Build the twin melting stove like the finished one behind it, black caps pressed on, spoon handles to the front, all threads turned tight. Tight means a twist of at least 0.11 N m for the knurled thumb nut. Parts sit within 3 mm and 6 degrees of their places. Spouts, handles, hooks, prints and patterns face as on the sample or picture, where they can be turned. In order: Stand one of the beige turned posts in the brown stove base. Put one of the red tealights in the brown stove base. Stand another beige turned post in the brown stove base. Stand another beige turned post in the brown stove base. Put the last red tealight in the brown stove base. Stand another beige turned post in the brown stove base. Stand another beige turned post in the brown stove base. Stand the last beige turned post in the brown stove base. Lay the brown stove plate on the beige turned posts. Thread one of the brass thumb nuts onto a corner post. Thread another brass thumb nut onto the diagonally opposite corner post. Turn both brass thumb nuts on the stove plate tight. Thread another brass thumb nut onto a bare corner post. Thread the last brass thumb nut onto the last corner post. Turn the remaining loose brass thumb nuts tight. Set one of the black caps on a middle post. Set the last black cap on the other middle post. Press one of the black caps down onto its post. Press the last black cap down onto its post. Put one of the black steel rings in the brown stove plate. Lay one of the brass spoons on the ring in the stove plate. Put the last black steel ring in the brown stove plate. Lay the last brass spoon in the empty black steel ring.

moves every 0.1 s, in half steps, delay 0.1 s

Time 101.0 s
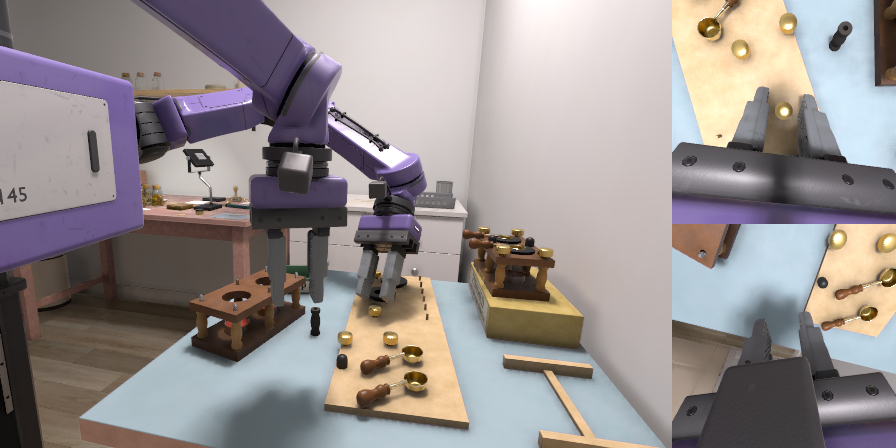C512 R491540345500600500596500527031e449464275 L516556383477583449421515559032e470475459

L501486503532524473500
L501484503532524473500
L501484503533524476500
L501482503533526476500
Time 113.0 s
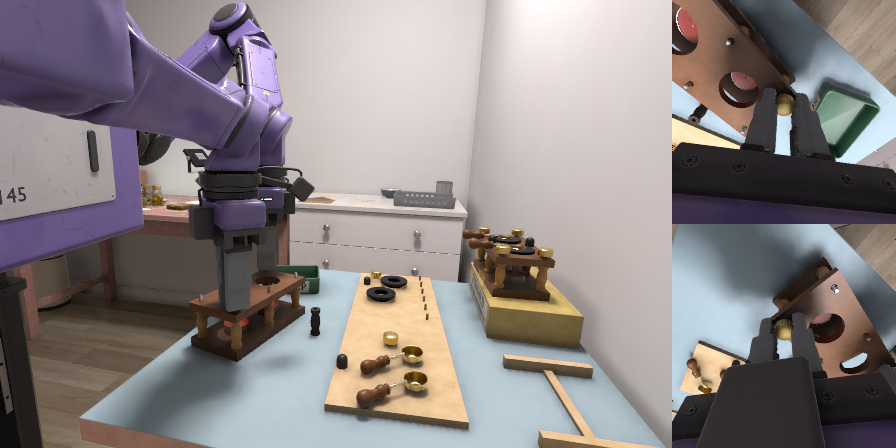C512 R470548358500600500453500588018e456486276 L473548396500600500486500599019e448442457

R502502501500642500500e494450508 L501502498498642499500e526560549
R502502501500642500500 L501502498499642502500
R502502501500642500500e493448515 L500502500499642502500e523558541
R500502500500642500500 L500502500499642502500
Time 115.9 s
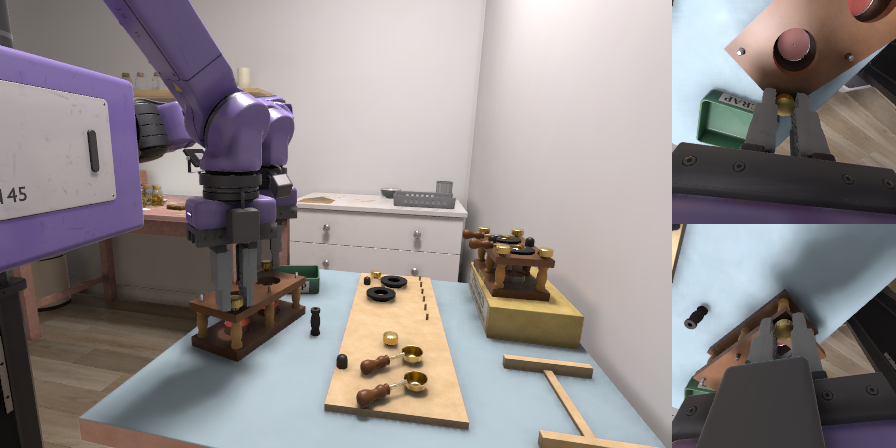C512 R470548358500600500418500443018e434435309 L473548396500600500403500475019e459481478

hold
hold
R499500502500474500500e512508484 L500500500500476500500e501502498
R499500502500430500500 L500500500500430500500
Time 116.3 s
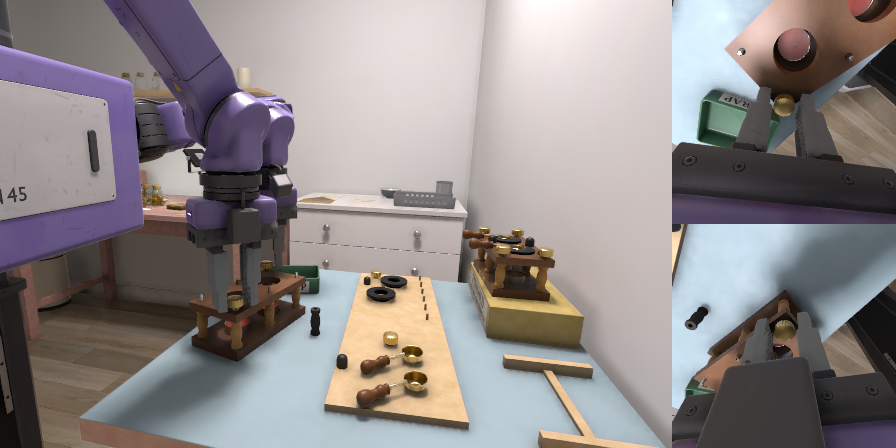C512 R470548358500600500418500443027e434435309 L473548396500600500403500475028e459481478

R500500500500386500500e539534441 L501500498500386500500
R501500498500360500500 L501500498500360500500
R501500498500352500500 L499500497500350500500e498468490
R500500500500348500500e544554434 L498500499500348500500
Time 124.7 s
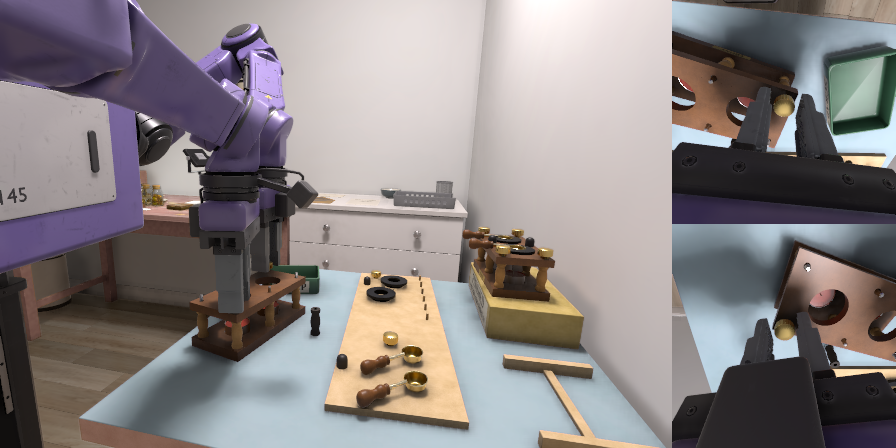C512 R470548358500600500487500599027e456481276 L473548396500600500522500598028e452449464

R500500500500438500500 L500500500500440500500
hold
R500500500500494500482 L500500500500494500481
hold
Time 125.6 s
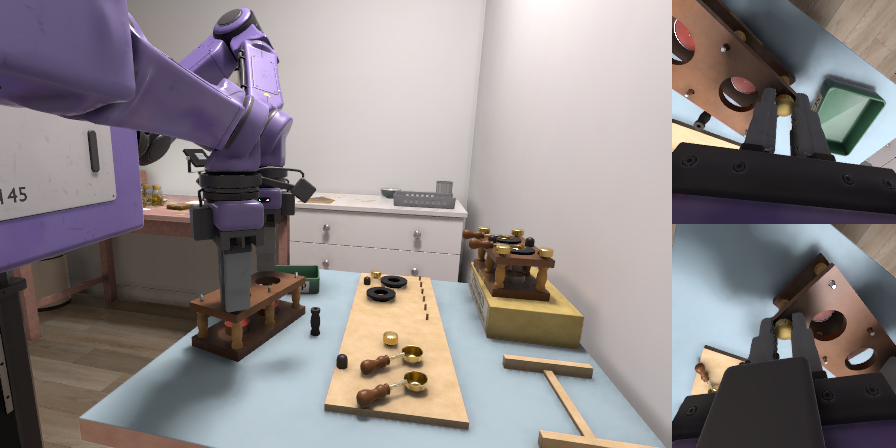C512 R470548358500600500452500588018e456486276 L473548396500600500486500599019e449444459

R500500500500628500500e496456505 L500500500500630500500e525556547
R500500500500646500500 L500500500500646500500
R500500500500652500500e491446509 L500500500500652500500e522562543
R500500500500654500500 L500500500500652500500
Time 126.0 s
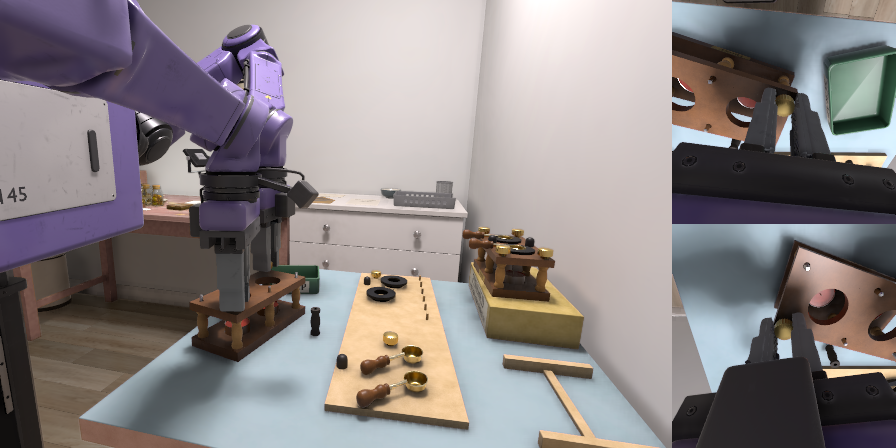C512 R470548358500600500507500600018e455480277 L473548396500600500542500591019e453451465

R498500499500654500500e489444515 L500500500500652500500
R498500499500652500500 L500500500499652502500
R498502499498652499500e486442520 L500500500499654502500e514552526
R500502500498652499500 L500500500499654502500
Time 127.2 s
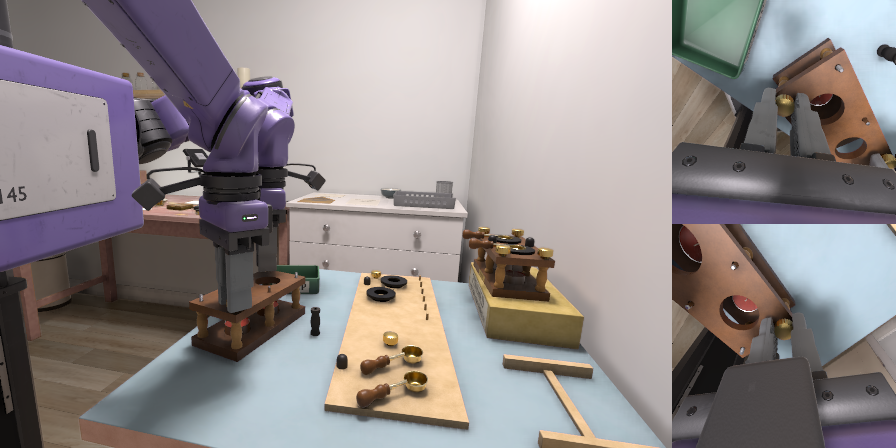C512 R470548358500600500553500415018e447451289 L473549396500600501520501402019e458473475

R500502500498652499500 L500500500500652500500
R500502500498652499500e461446566 L500500500500654500500e502536510
R500502500498652499500 L500500500499652502500
R501502498500646500500 L500500500499646502500
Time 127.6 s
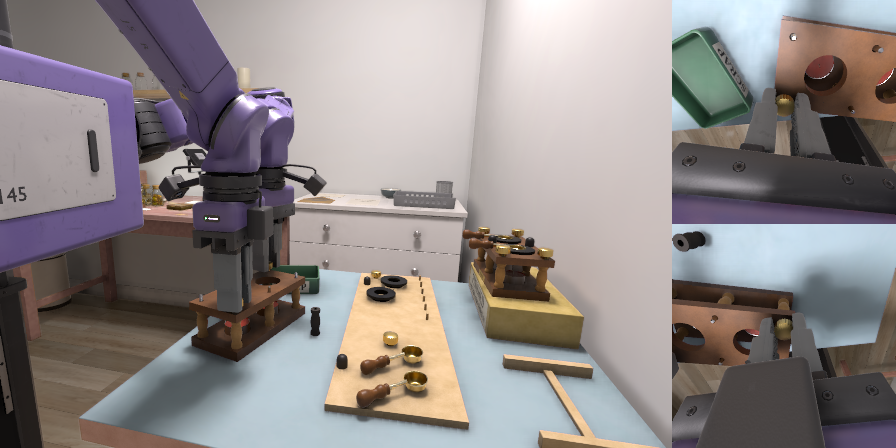C512 R470548358500600500473500404018e441442298 L473549396500600501441501419019e459478477

R501502498500608500500e467470551 L500500500499606502500
L500500500500562500500
hold
R501500498498506499500
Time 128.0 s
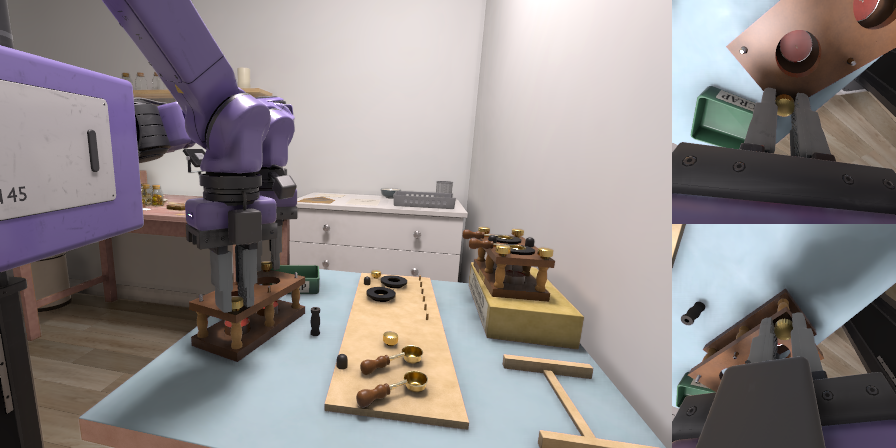C512 R470548358500600500419500441018e435436307 L473549396500600500404500472019e460482477

hold
L502500501500500500500
hold
hold
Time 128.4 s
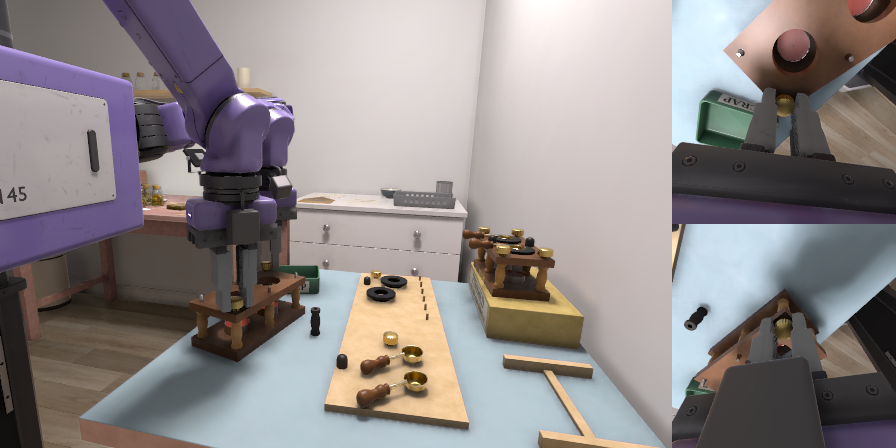C512 R470548358500600500417500444018e435436308 L473549396500600500403500475019e459482477

hold
R500500500500498500510 L500500500500500500510
R500500500500498500509 L500500500500500500509
R500500500
hold
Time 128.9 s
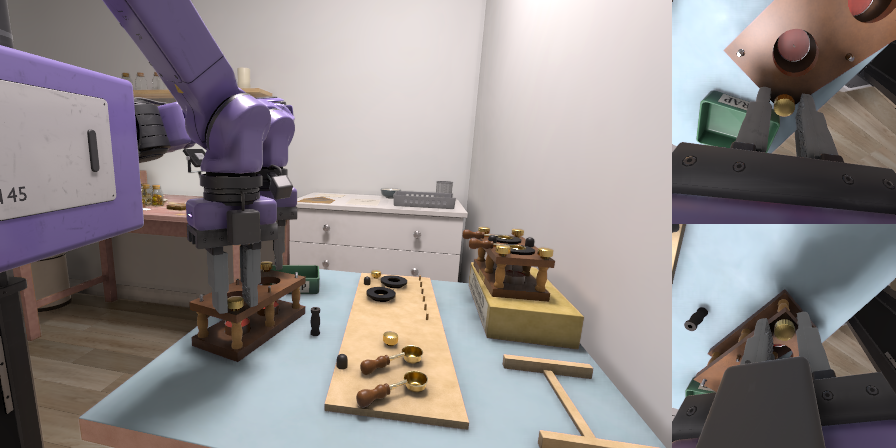C512 R470548358500600500418500443027e435436308 L473549396500600500403500475028e459482478

R498500499500474500500 L500500500500474500500
R498500499500430500500e523520464 L500500500500430500500e498492499
R498500499500386500500 L500500500500386500500
R500500500500360500500e545546433 L500500500500360500500
R500500500500350500500 L501498498500350500500
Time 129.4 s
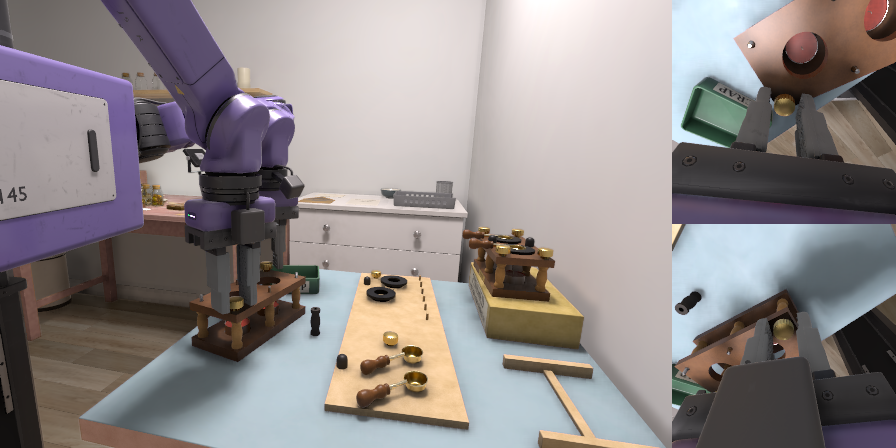C512 R470548358500600500430500429027e438438304 L473549396500600500410500457028e459481477

R500500500500348500500e544558434 L500498500500348500500e496468494
R500500500500348500500 L500498500500346500500
R500500500500348500500e538564443 L498500499500346500500
R502500501500348500500 L498500499502346501500
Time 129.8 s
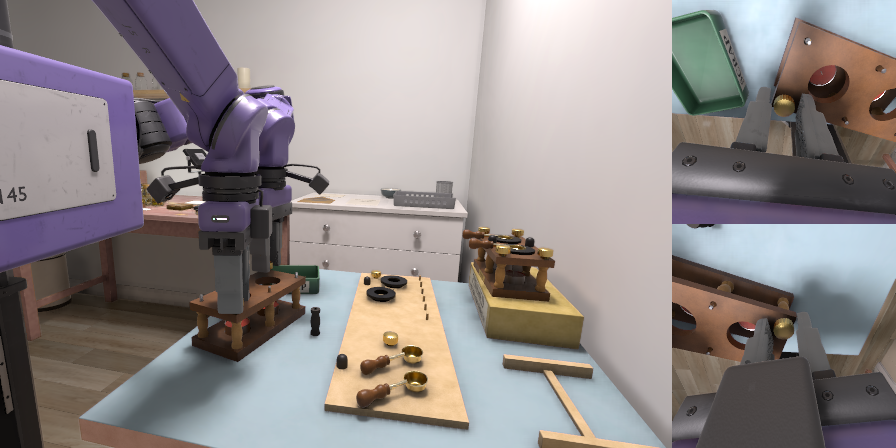C512 R470548358500600500514500401027e444447293 L473548396500600500478500402028e459476477

R500500500500346500500e532566451 L498500499502348501500e496466489
R500500500500346500500 L500500500502348501500
R500500500500346500500e525566461 L500500500500348500500
R500500500500348500500 L500500500500346500500
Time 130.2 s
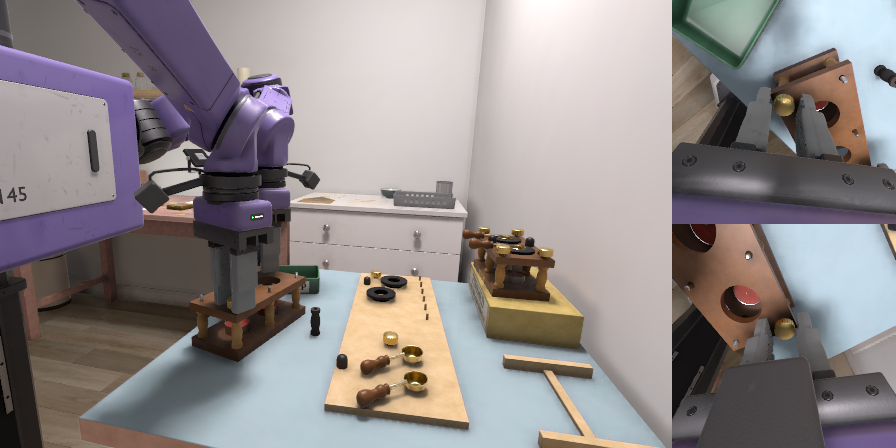C512 R470548358500600500583500444027e449457286 L473549396500600500558500418028e458470475

R500500500500348500500e521566468 L500498500500346500500e490458484
R500500500500348500500 L500498500500346500500
R500500500500348500500e516564474 L500498500500346500500e490456480
R500500500500346500500 L500500500502346501500
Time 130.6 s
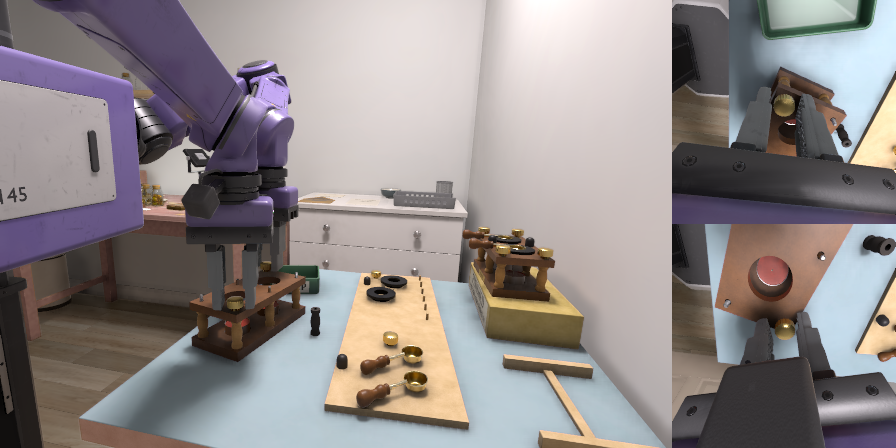C512 R470548358500600500597500524027e453467280 L473548396500600500599500488028e456463472

R500500500500346500500e513564482 L500500500502346501500e488452474
R500500500500346500500 L500500500502348501500
R500500500500348500500e509564485 L500498500500348500500
R500500500500348500500 L500498500500348500500
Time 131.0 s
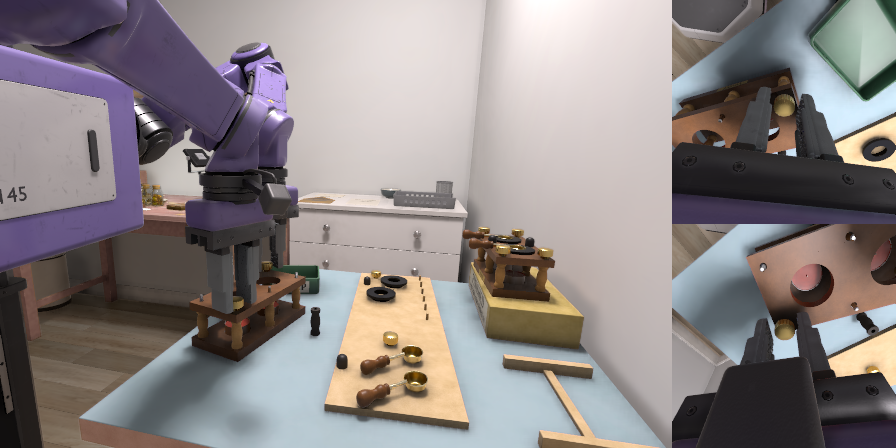C512 R470548358500600500547500588027e455476277 L473549396500600500575500566028e454456468

R500500500500348500500e507560490 L500498500500346500500e476442458
R500500500500372500500 L500500500500372500500
R500500500500416500500 L502500501500416500500
L500500500500460500500
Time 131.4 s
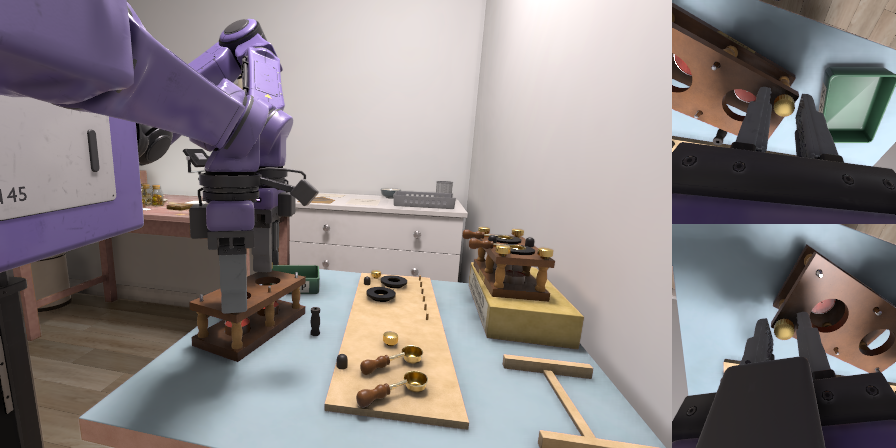C512 R470548358500600500468500595027e456485276 L473548396500600500503500600028e451446461

R500500500
R500500500500498500482 L499500502500496500481
L499500502500500500500
L500500500
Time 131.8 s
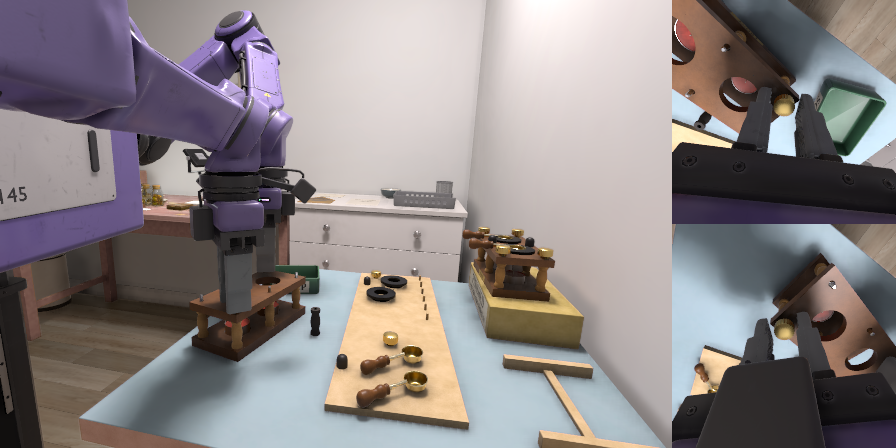C512 R470548358500600500452500588019e456487276 L473548396500600500485500599019e450444460

hold
R500500500500524500500 L500500500500526500500
R500500500500568500500e497478501 L500500500500570500500e513532528
R500500500500612500500 L500500500500614500500
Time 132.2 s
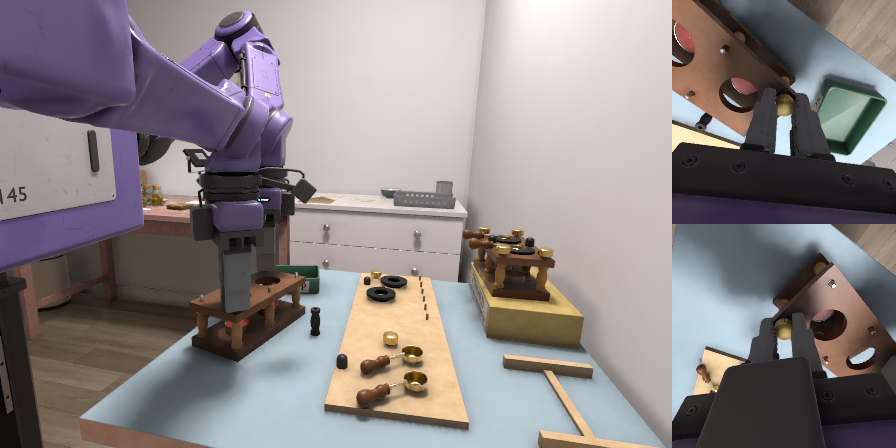C512 R470548358500600500453500589018e456487276 L473548396500600500487500599019e450444460

R500500500500640500500e495452506 L500500500500640500500e525560547
R500500500500650500500 L500500500500648500500
R500500500500652500500e492444512 L500500500498652499500e521560541
R500500500500654500500 L500500500498652499500
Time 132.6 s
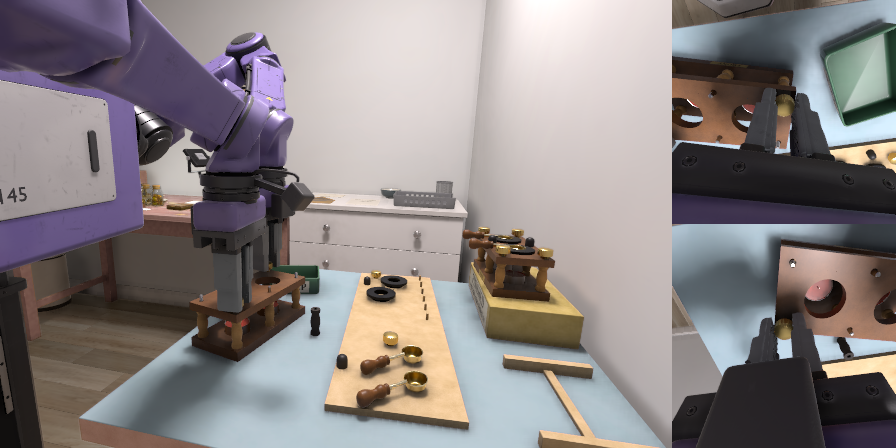C512 R470548358500600500528500596018e455480277 L473548396500600500559500580019e453452466

R500500500500654500500e490444517 L500500500500654500500e516556532
R500500500498654499500 L500500500500652500500
R500500500498652499500e486444520 L500500500500652500500
R498500499498652499500 L500500500500652500500
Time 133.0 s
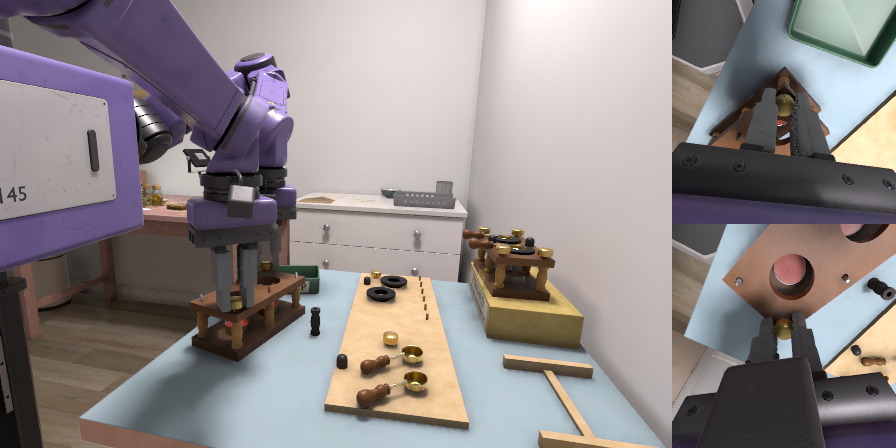C512 R470548358500600500585500553018e454470279 L473548396500600500598500520019e456461471

R498500499500654500500e481442526 L500500500499654502500e509546519
R498500499500654500500 L500500500499654502500
R500500500500654500500e478438534 L500500500499654502500e508546515
R501500498498652499500 L500500500500654500500
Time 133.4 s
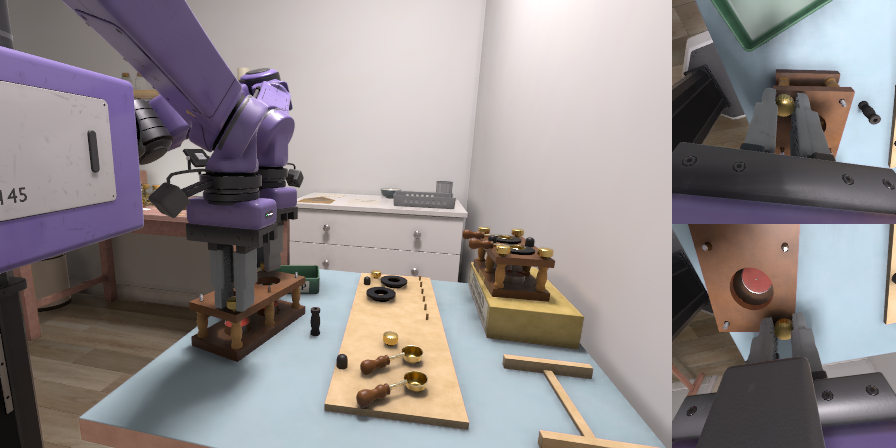C512 R470548358500600500593500462018e451461283 L473548396500600500574500433019e457468474

R501500498498652499500e473440543 L500500500500654500500
R501500498498654499500 L500500500500654500500
R501500498498654499500e467442551 L500500500500652500500e504538511
R501500498498654499500 L500500500500652500500
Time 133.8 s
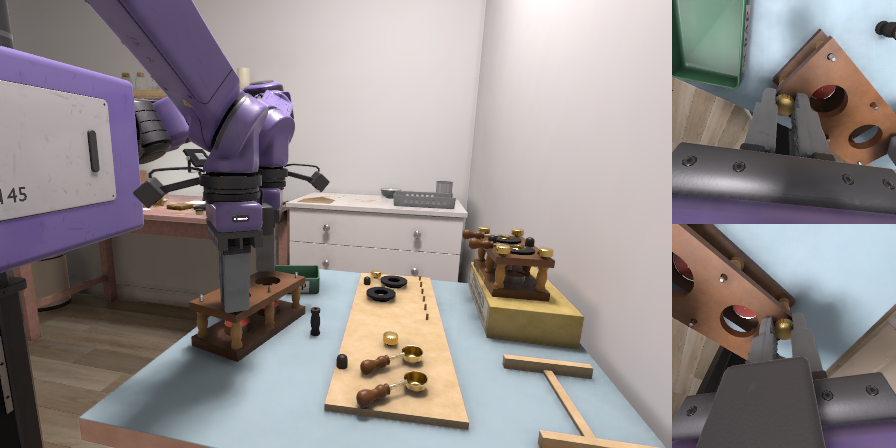C512 R470548358500600500534500406018e447451290 L473548396500600501499501400019e459474476

R501500498498652499500e461444561 L500500500500652500500
R501500498498652499500 L500500500500654500500
R501500498498654499500e455452567 L500500500500654500500e503536508
R501500498498628499500 L500500500499628502500
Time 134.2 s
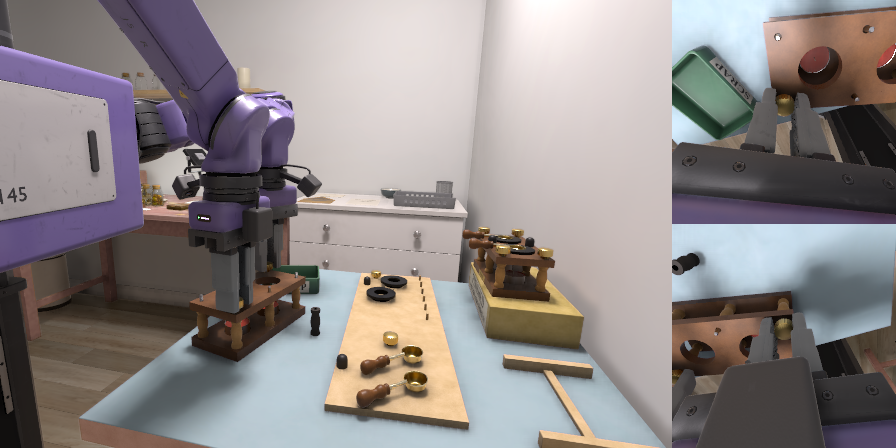C512 R470548358500600500453500412018e441441299 L473549396500600501425501433019e459479477

R501500498498584499500 L499500502499584502500
hold
L500500500500514500500
R498500499500502500500
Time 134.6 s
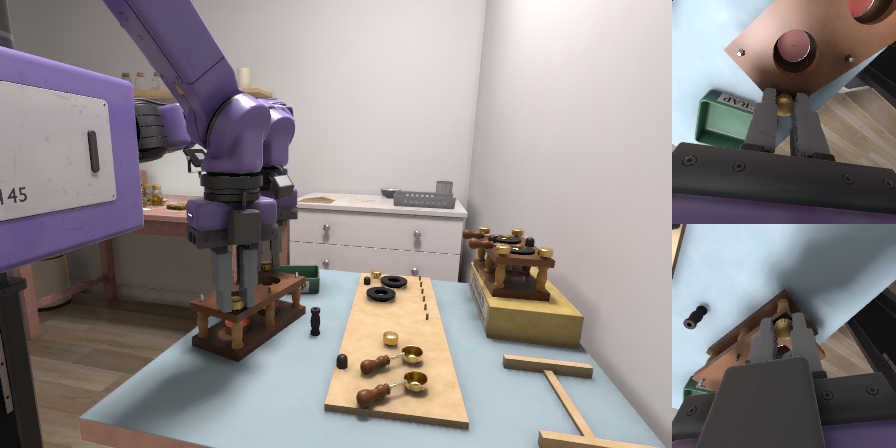C512 R470548358500600500418500443018e436437307 L473549396500600500403500474019e459483478

hold
hold
R498500499500498500510 L499500502500498500510
R500500500500498500509 L499500502500498500509
hold
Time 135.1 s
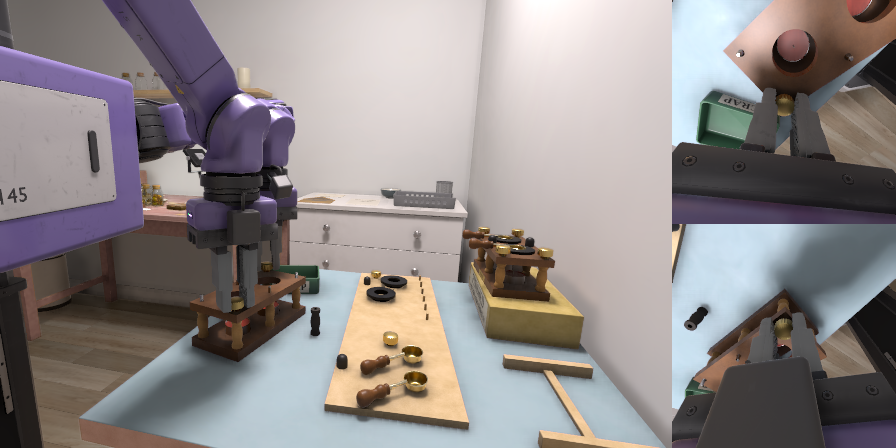C512 R470548358500600500418500443020e435437307 L473549396500600500403500475027e459483478

R500500500 L500500500500500500500
R500500500500492500500 L500500500500492500500
R498500499500454500500 L501500498500454500500
R498500499500408500500e529526456 L500500500500408500500
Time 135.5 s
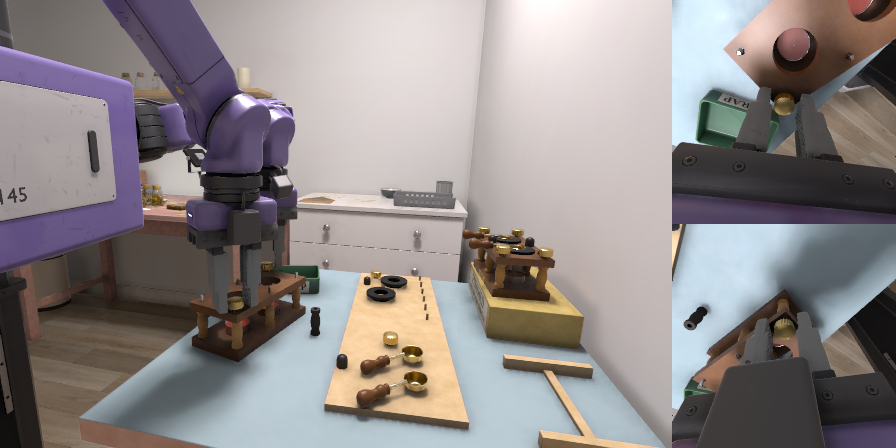C512 R470548358500600500418500442027e436437307 L473549396500600500403500474028e459483478

R500500500500370500500 L501500498500372500500
R501500498500354500500e545550431 L500500500502354501500e499472493
R502500501500350500500 L501500498502348501500
R500500500500348500500e541560435 L500500500502346501500
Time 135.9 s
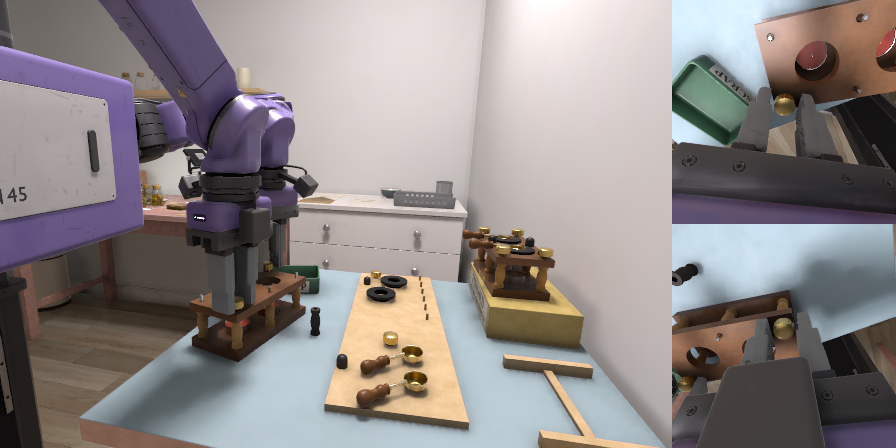C512 R470548358500600500463500407027e441441299 L473549396500600500432500426028e459479477

R500500500500348500500 L500498500500346500500
R500500500500346500500e535564444 L498498499500348500500e495466491
R500500500500348500500 L498498499500348500500
R500500500500346500500e530566454 L498500499502348501500e496466489
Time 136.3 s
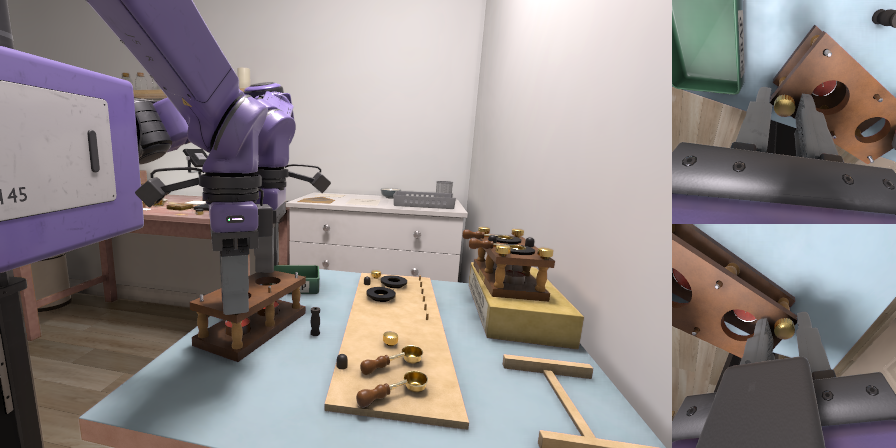C512 R470548358500600500544500410027e447451290 L473549396500600500510500400028e458474476

R500500500500348500500 L500500500502346501500
R500500500500348500500e524568463 L500500500502346501500
R500500500500348500500 L500500500500346500500e490456484
R500500500500346500500 L500500500500346500500e490458484
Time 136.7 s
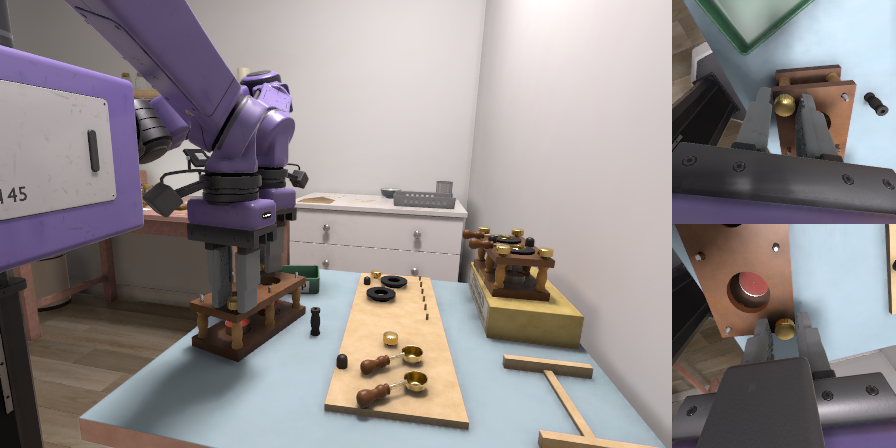C512 R470548358500600500596500472027e451461283 L473549396499600500580500440028e457468474

R500500500500346500500 L500500500500346500500
R500500500500346500500e514560480 L500500500502346501500e490456478
R500500500500348500500 L500500500502348501500
R500500500500348500500e512562484 L500500500502348501500e487452472
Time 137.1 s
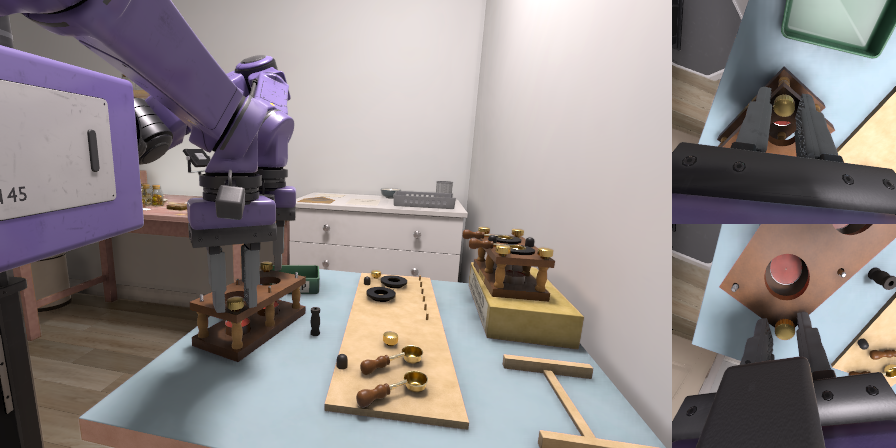C512 R470548358500600500590500544027e454471279 L473549396500600500600500510028e456461471

R500500500500348500500 L500498500500348500500
R500500500500346500500e508562488 L500498500500346500500e481446465
R500500500500346500500 L500498500500346500500
R500500500500354500500e506558492 L500500500500354500500e480446458
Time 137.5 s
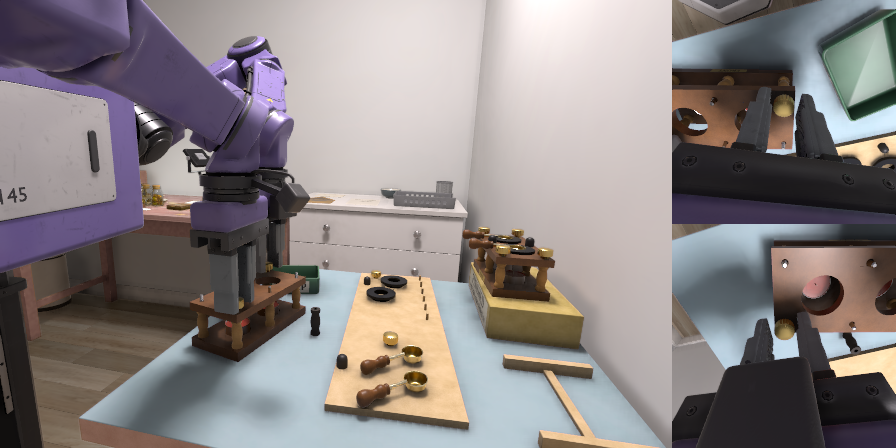C512 R470548358500600500528500596027e455480277 L473549396500600500560500580028e453453466

R500502500500394500500 L500500500500392500500
R500502500500440500500
hold
R500500500500494500481 L500500500500494500482
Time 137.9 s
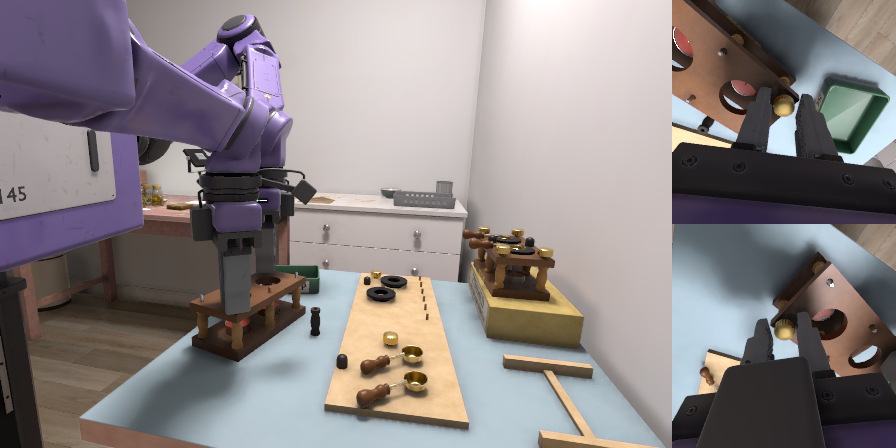C512 R470549358500600500454500589027e456487276 L473549396500600500488500599028e450445461

hold
L500500500
hold
R498500499500508500500 L500500500500508500500
